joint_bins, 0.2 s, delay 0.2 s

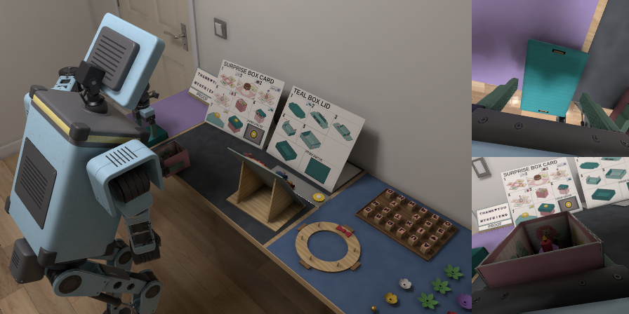R joints 30 -1 -67 111 -77 -72 -114, 403 52 839, 100 -2 -9, -2 -100 -1, 91. L joints 109 63 -84 125 -96 90 62, 417 279 864, 0 0 -100, 1 -100 0, 110. Torso joints 373. Base. Camera -290 -1166 1917, 51 60 -62, 75 -66 -3

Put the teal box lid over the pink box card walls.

128 128 128 128 128 128 128 209 123 127 124 126 122 122 127 255 128 128 128 128
